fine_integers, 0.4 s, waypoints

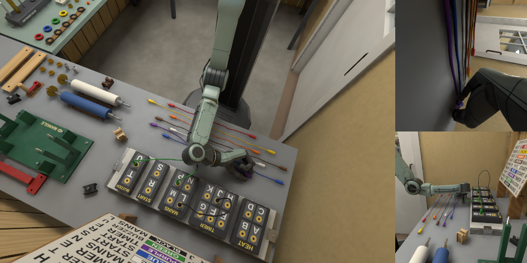R 519 351 14, 20 85 -50, -97 23 0, 10, tips 19 35 149, 20 77 150, 8 52 89, -14 49 79. Base. Camera 789 249 852, -36 -19 -91, -50 86 2
51947,35116,1352,-13641,17203,7915,1034,1932,3517,14870,2048,7732,15015,760,5191,8924,-1356,4855,7931,0,0,0

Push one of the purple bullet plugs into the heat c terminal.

52030,35111,1271,-13644,17226,7887,0,1937,4238,14873,2158,6887,15072,789,5201,8927,-1355,4857,7940,1,0,4
